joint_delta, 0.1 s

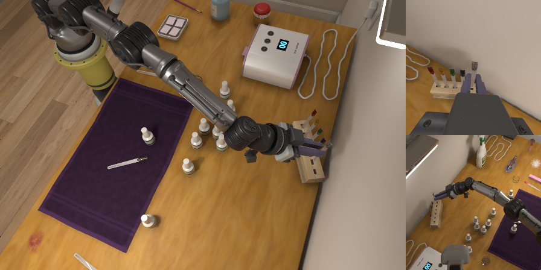R joints -28 69 11 31 61 41 -82, 626 490 131, 25 79 -57, 95 -30 0, 10. Camera 783 168 775, -43 11 -89, 38 92 -7

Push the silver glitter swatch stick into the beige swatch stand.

R499507501496503498497496
